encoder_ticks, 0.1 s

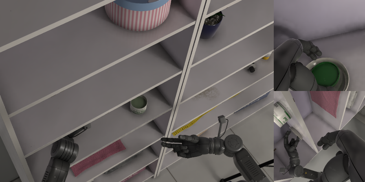R joints 48 12 -53 71 122 -59 82, 466 140 40, -28 81 52, 7 56 -83, 82, tips 15 -2 125, 24 95 125, 6 95 126, -10 40 66, -22 39 59. L joints -15 54 30 117 -152 61 -108, 450 534 36, 49 -10 -86, -56 -80 -22, 71, tips 18 -5 124, 24 -92 125, 6 -91 125, -10 -43 56, -22 -41 51. Torso joints 210. Camera -248 221 1539, 51 5 -86, 20 -98 6
2593,2181,1447,2856,3433,1381,2976,82,15,-2,125,24,95,125,6,95,126,-10,40,66,-22,39,59,1880,2665,2390,3383,318,2745,819,71,18,-5,124,24,-92,125,6,-91,125,-10,-43,56,-22,-41,51,210

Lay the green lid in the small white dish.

2592,2181,1447,2857,3433,1381,2976,82,15,-2,125,24,95,125,6,95,126,-10,40,66,-21,39,59,1871,2663,2411,3406,302,2748,817,83,16,0,124,24,-97,125,6,-97,125,-10,-41,62,-22,-40,56,210
